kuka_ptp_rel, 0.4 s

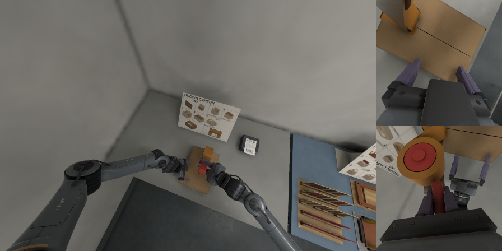R joints -22 29 -24 119 -18 -26 -22, 371 -78 296, 61 57 -56, -79 34 -52, 26. L joints 48 23 -101 79 -34 -11 36, 358 4 130, -3 -45 -89, -100 9 -1, 94. Torso joints 762. Base. Head 0 63. Camera 223 0 1035, 45 0 -89, 0 -100 0

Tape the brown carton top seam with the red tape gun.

R: PTP_REL {A1 -7.99, A2 -1.76, A3 -4.32, A4 2.01, A5 11.57, A6 3.14, A7 -14.56}
R: GRIP(10.3)
L: PTP_REL {A1 -0.62, A2 -2.26, A3 -0.66, A4 -4.22, A5 0.10, A6 2.48, A7 -2.52}
